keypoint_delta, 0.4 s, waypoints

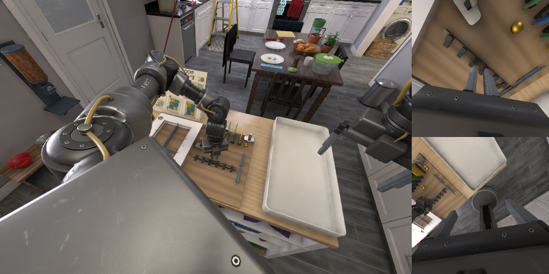R 319 308 176, 0 100 0, 67 0 -74, 110. L 41 660 427, 0 100 0, 99 0 17, 15. Base. Head 48 50. Camera 1613, 0 77 64, 100 0 0

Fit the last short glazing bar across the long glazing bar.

R500500500501500500501500500 L620503462500500483502500515 B500500500 E499500
